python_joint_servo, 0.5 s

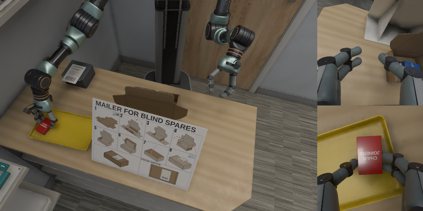R joints 42 36 38 25 -65 93, 611 -629 27, 31 -18 -93, -51 -86 0, 44, tips 0 -31 145, 12 30 147, -12 30 146. L joints 12 -5 118 19 -85 85, 586 126 198, 67 -39 -63, -29 -92 27, 31, tips 0 24 145, 12 -24 146, -12 -23 147. Torso joints 741. Base. Camera 1091 -147 905, -53 3 -84, 4 100 1
right.servo_j([0.728, 0.630, 0.657, 0.439, -1.127, 1.621])
right.gripper.move(0.044)
right.move_thumb(0.000, -0.031, 0.145)
right.move_index(0.012, 0.030, 0.147)
right.move_middle(-0.012, 0.030, 0.146)
left.servo_j([0.215, -0.094, 2.064, 0.327, -1.487, 1.486])
left.gripper.move(0.031)
left.move_thumb(0.000, 0.024, 0.145)
left.move_index(0.012, -0.024, 0.146)
left.move_middle(-0.012, -0.023, 0.147)
torso.move(0.741)
base.move(0.000, 0.000, 0.000)

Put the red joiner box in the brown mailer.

right.servo_j([0.723, 0.633, 0.667, 0.442, -1.133, 1.624])
right.gripper.move(0.025)
right.move_thumb(0.000, -0.017, 0.142)
right.move_index(0.012, 0.018, 0.144)
right.move_middle(-0.012, 0.018, 0.144)
left.gripper.move(0.030)
left.move_index(0.012, -0.023, 0.146)
left.move_middle(-0.012, -0.023, 0.146)
